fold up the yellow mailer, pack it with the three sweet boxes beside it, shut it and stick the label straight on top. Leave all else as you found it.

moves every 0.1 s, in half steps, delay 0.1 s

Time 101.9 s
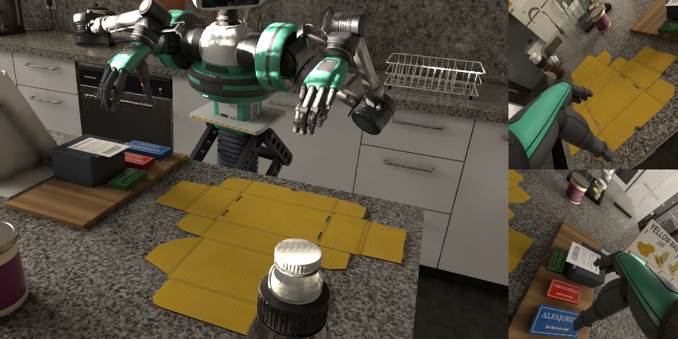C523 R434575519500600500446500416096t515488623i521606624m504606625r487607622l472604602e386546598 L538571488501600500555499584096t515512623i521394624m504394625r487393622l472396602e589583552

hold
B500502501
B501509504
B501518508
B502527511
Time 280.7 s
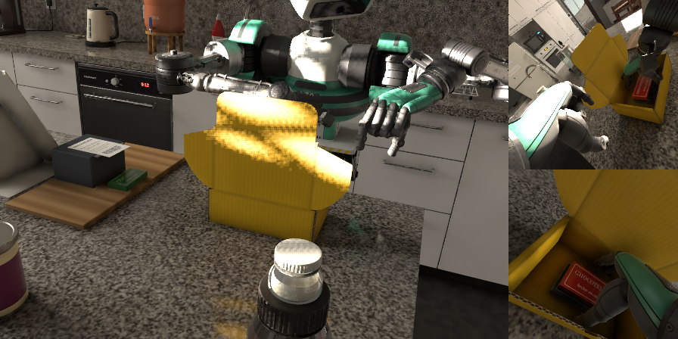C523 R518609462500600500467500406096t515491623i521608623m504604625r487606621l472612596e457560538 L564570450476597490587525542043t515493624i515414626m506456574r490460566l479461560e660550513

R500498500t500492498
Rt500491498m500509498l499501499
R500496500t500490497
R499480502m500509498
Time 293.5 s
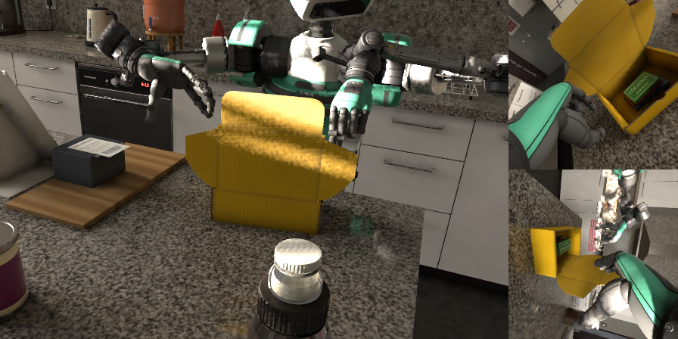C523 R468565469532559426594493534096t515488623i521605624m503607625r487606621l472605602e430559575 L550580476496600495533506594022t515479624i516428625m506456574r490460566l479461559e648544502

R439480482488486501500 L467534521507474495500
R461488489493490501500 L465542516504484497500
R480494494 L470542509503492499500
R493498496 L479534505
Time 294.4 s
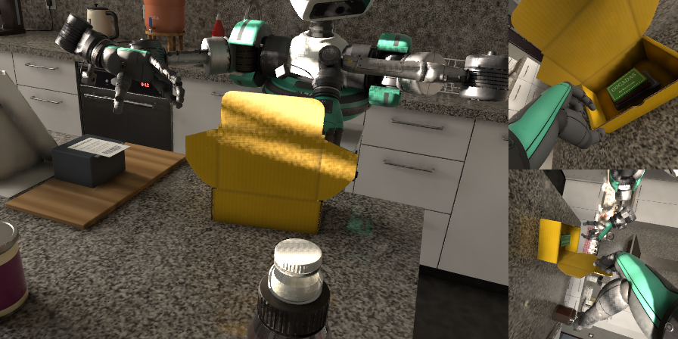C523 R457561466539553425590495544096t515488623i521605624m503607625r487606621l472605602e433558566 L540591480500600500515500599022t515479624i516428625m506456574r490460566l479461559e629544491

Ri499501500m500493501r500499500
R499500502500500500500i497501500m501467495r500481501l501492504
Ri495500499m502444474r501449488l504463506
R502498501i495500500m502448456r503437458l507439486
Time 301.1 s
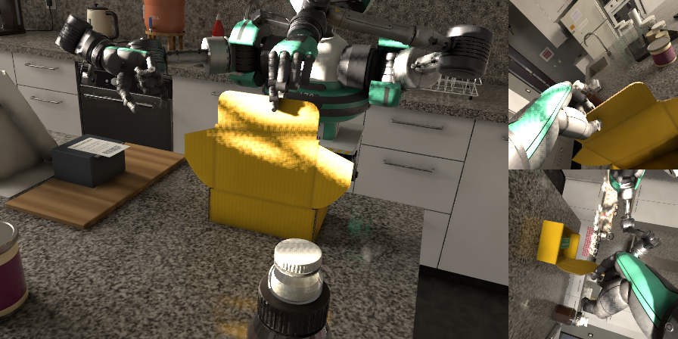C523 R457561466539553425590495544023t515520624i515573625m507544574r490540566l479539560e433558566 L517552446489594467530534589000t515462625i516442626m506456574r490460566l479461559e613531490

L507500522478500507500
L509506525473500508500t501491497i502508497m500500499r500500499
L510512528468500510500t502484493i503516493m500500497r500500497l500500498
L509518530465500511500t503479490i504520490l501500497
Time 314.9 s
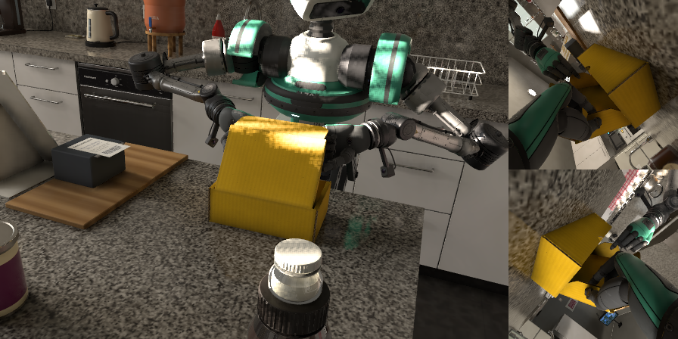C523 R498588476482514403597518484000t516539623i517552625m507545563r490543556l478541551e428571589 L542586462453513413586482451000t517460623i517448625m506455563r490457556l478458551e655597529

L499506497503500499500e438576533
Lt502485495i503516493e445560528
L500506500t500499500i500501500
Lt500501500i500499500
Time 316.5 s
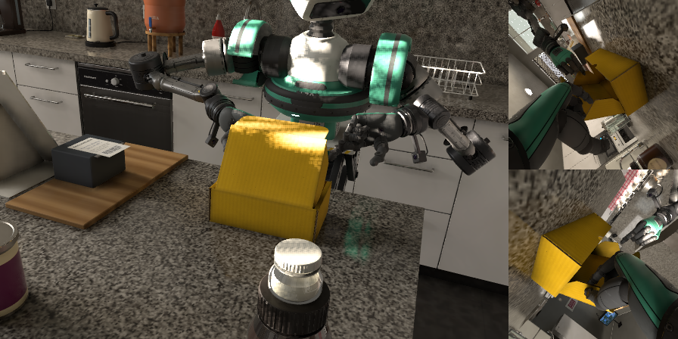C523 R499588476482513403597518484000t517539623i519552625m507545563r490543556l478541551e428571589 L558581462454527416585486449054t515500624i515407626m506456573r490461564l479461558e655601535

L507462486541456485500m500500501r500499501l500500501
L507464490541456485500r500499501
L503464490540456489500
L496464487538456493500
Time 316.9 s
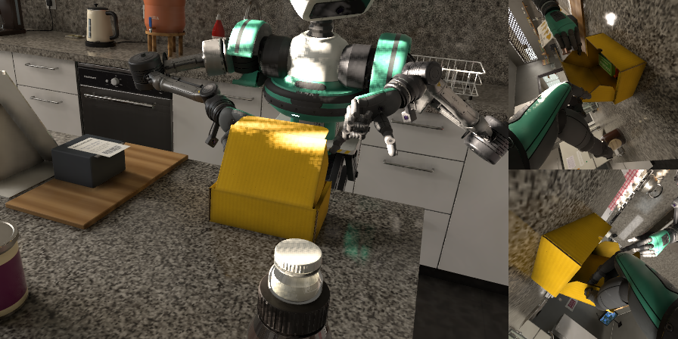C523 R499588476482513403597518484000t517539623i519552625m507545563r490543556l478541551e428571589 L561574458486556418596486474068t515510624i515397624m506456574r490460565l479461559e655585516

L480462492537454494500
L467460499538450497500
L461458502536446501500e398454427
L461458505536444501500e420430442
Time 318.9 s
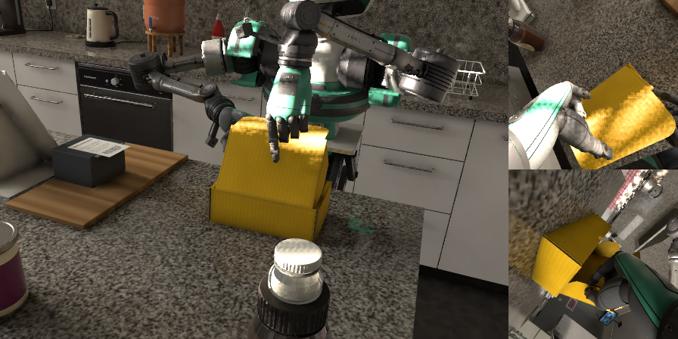C523 R498588476482514403597517484000t517539623i519552625m507545563r490543556l478541551e428571589 L522572462516586548527449582069t515510623i515397624m506456574r490460566l479461559e597544486

L503520511502500501500
L503508504
L502502501500500500500
hold
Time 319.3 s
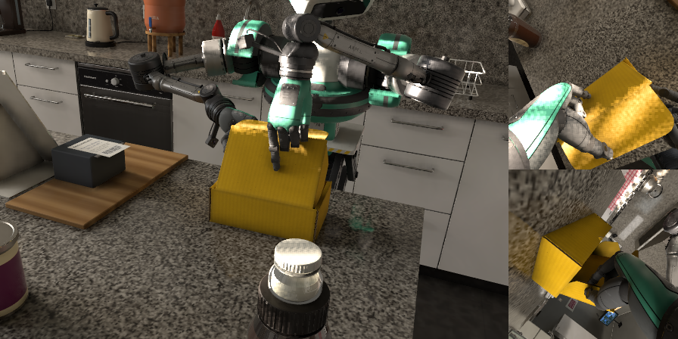C523 R499588476482514403597517484000t517539623i519552625m507545563r490543556l478541551e428571589 L523576464516586548527449582069t515510623i515396624m506456574r490460566l479461559e600547486

Rt501511496i501485493
Rt500504499i500494498
R500498500t500499500i500501500 Lt499499500
Ri500501500
Rt500498500i500502500 Li501502501
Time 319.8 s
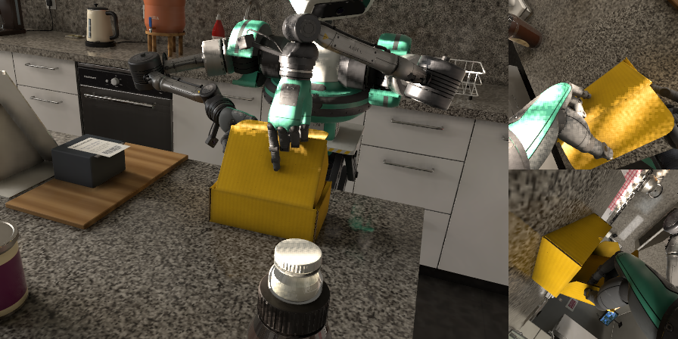C523 R498588476482514403597518484000t517538624i519553625m507545563r490543556l478541551e428571589 L523576464516586548527450582069t515510623i515396624m506456574r490460566l479461559e600547486

Rt500498500i500502500
Rt499495500i499506500m500500501r500499501l500500501 Lt500498500
Rt498488500i498513500m500499505r500498504l500499503
Rt498487500i498512500m500500506 Lt500496501
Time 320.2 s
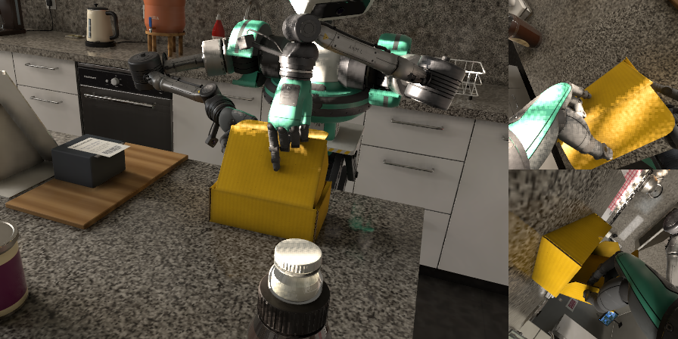C523 R499588476482514403597518484003t517534624i518557625m507545563r490542556l478541551e428571589 L523576464516586548527450582069t515510623i515396624m506456574r490460566l479461559e600547486

R500500500t499493500i498509500m500500506r500499507l501498506 Lt500496501
Ri498504500m500500506r500499505l500500504 Lt500496501
Rr500500504l500500503 Li500502501
Rm500499504r500500502l500500502
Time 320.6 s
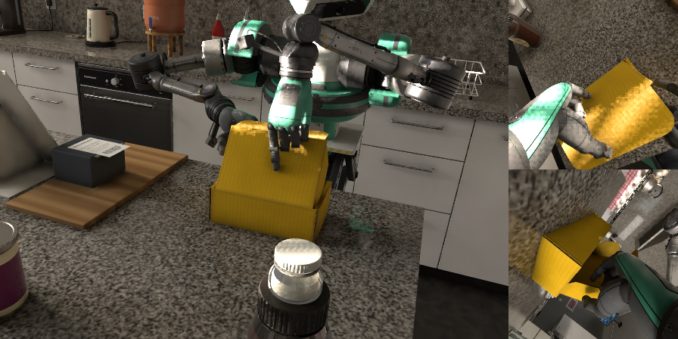C523 R499588476482514403597518484017t516524624i516569625m507544571r490540563l478540557e428571589 L523576464516586548527450582067t515508623i516396624m506456574r490460566l479461559e600547486

Rr500500502
R501500503
Rl501500501 Lt501498500
R500498504r500500501
R502496517500496500500 Li499501500
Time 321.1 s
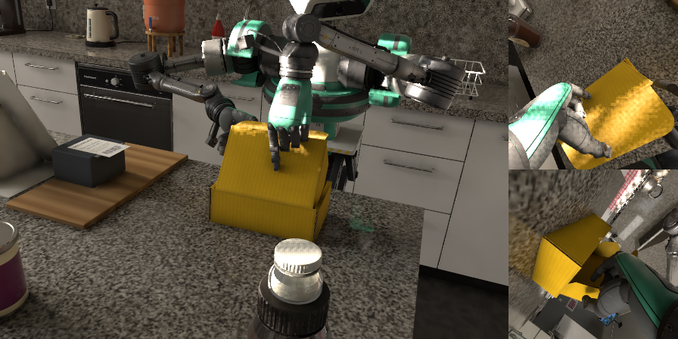C523 R499588476482514403597518484017t516525624i515569625m507543574r490540565l478540559e428571589 L523576464516586548527450582066t515508623i515397625m506456574r490460566l479461559e600547486

R503494533500488500500
R488490541500484500500 Lt500498501
R470486541500486500500
R469488529500490500500
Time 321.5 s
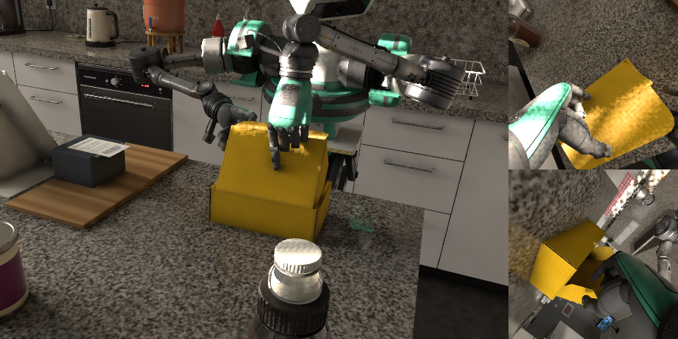C523 R498587482489514402598518491017t516525624i515569625m507543574r490540566l479540559e427566595 L523576464516586548527450582065t516507623i515398625m506456574r490460566l479461559e600547486

R476490515 Lt500499500
R481494506500498500500 Li500499500
R481494506500498500500
R485494508500496500500 Li501498499
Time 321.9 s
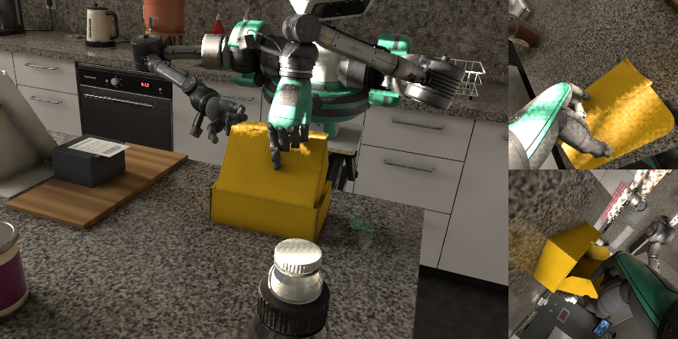C523 R493585486493514401598518496017t516525624i515569625m507543574r490540566l479540559e426560604 L523576464516586548527450582065t516507624i515398625m506456574r490460566l479461559e600547486

R483494507e500470513
R481494506e501476512
R484492505
R487496504
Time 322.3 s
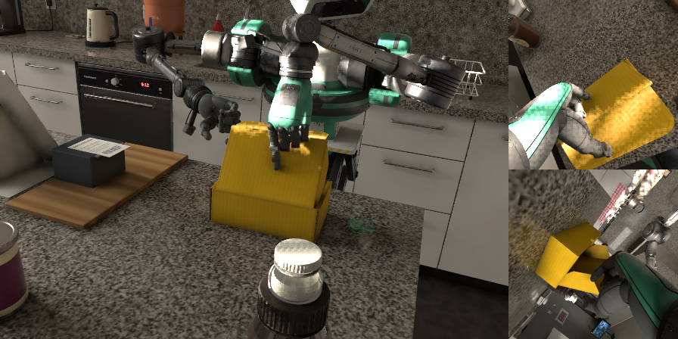C523 R489584488495513401598518497017t516525624i515569625m507543574r490540566l479540559e426554607 L523576464516586548527450582065t516507624i515398625m506456574r490460566l479461559e600546486

R487496504e502512514 Li500497499e500500500
R488494505e502524517
Lt500501500i500496498
hold
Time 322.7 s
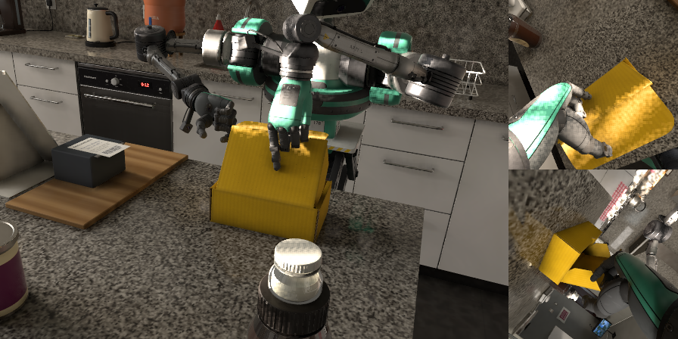C523 R486584489494514401598518497017t516525624i515569625m507543574r490540566l479540559e427555609 L523577464516586548527450582065t516507624i515397625m506456574r490460566l479461559e600547486

Lt500502500
Lt500501499i500498499
Lt500499500
Lt500501500i500497499
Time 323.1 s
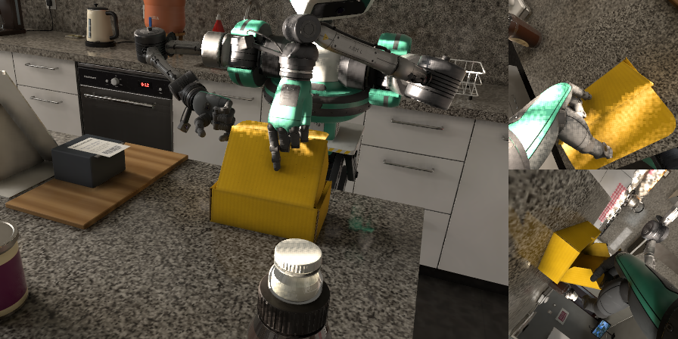C523 R486583489495514401598518498017t516525624i515569625m507543574r490540566l479540559e427556610 L523576464516586548527449582067t515509623i515398625m506456574r490460566l479461559e600546486

Lt500501501
Lt500500501
Lt500500501i500497499
Lt500497501i500501500
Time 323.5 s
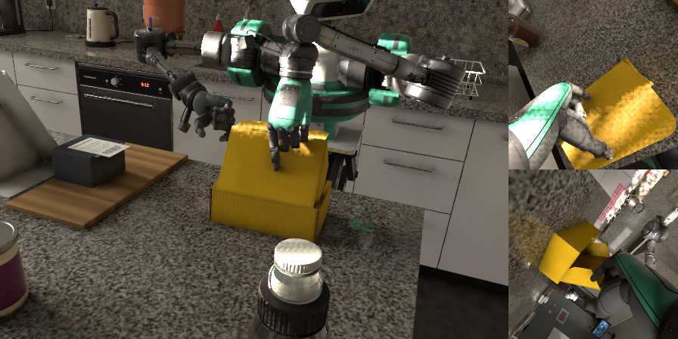C523 R486583488495514401598518498017t516525624i515569625m507543574r490540566l479540559e427556610 L523577464516586548527449582069t515510624i515397625m506456574r490460566l479461559e600546486

L502510505487500504500t500498501i500507501
L505522512468498510500i500512501
L507524513465498511500i500510500
L506518510473500508500
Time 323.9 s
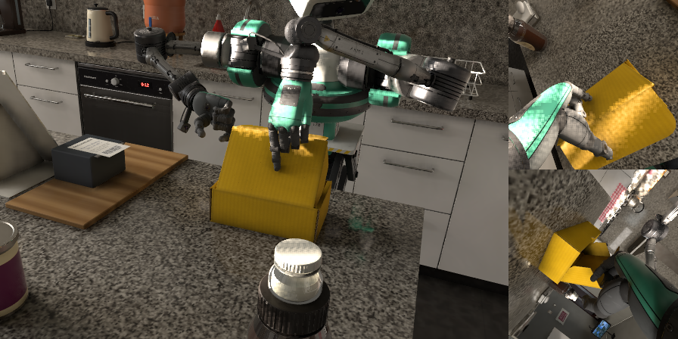C523 R486583488495514401598518498017t516525624i515569625m507543574r490540566l479540559e427555610 L523579464512592538528460587066t515510624i515403626m506456574r490460566l479461559e604548486

L502514505478500507500i500510500
L501512503481500506500t499495501i500504500
L501512503483500507500t499489503i500506501m500500498r500500499
L501512503483500507500t500488503i500505501m500500497r500500498l500499499
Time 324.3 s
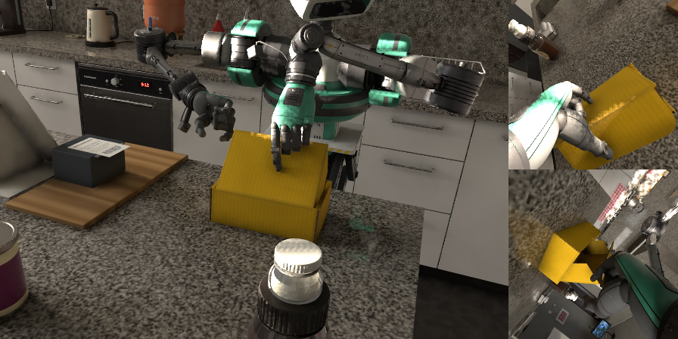C523 R486583489495514401598518498017t516525624i515569625m507543574r490540566l479540559e427556610 L524582465507598521530478593062t515510624i515410625m506456574r490460566l479461559e610549486

L502512501484500505500t500489502i500505501l500499498e517500502
L501512498485500503500i501505500r500500498
L499512497485500503500m500500499
L499512497487500504500
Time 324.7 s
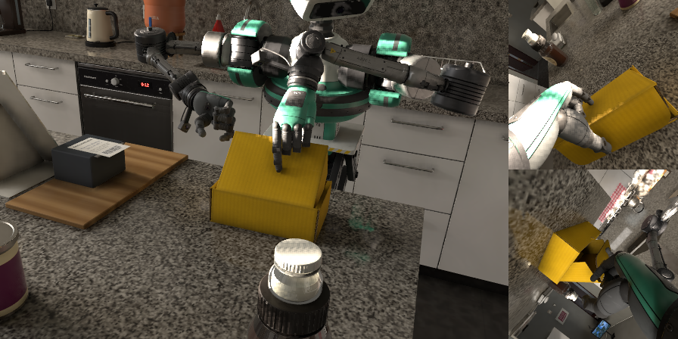C523 R486583489495514401598518498017t516525624i515569625m507543574r490540566l479540559e427556610 L524584465503600508530491595053t515503625i515414626m506456572r490460564l478460557e614550486

L501512498487500504500t500494500i500503500
L502510496487500504500t500493500i500503500
L499510497487500504500t501493500
L499510497489500503500r500499499
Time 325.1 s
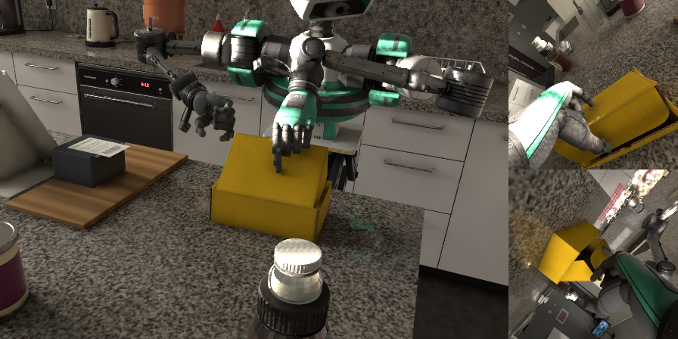C523 R486583489495514401598518498017t516525624i515569625m507543574r490540566l479540559e427556610 L523586465499600498531502595050t515501625i515417626m506456571r490460563l478460557e616551486

Lt501492500i500504499
L501504498
Lt500492500i500504499
Li500504500
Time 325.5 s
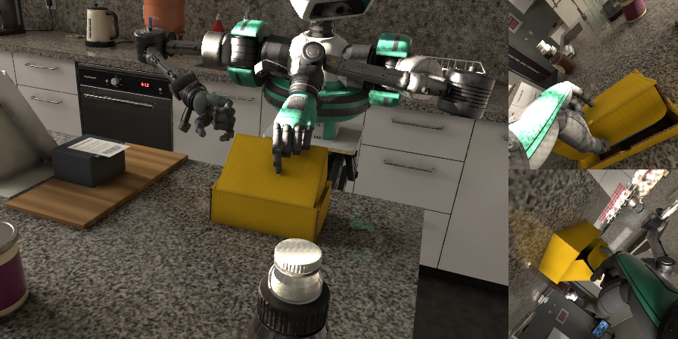C523 R486583489495514401598518498017t516525624i515569625m507543574r490540566l479540559e427556610 L523587465498600493531507595046t515498625i515419625m506456571r490459562l478460557e617552487

hold
hold
R496498500495506493500 L502508501492500503500t501492500i501507500
R490496497489514487500e500500504 L503512504487500504500
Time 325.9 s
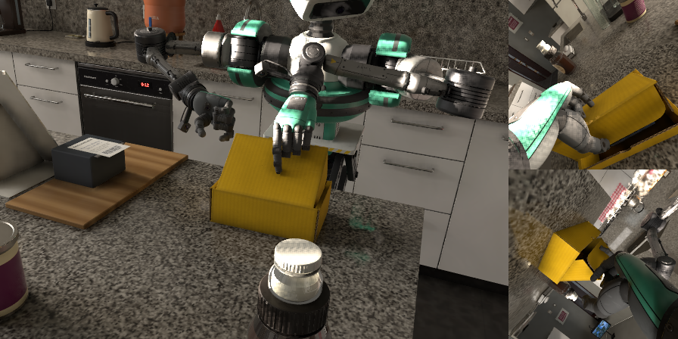C523 R486583489495514401598518498017t516525624i515569625m507543574r490540566l479540559e427556610 L523587465498600493531507595045t515497624i515419625m506456571r490459562l478460557e617552487

R484494492482522482500e498498499 L504516509484500505500
R475492487476530476500e498498490 L504518509481500506500
R468492483473538470500e497504476 L503520508481500506500i500508499m500500499
R467488485468542465500e495508461 L503520508484500505500l501500499
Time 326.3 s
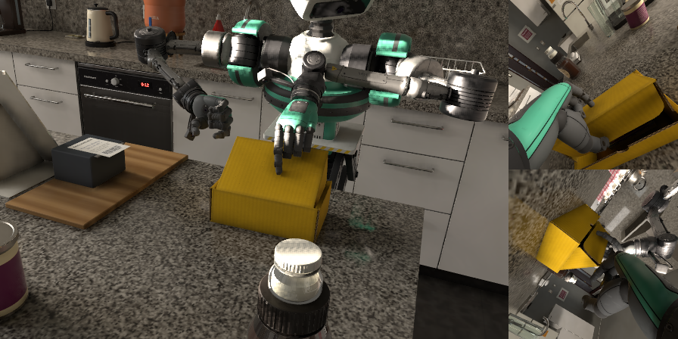C523 R482581487481503402598503481017t516525624i515569625m507543574r490540566l479540559e427556610 L524589466493598481530520593042t516495624i515419625m506456571r490459562l478460557e619553487

R469490491467544465500 L503518506485500503500
R474486498465546464500 L503514504490500502500i501508500
R477486509465546464500 L502508505505498498500
R478486511467546465500 L503502508522498493500
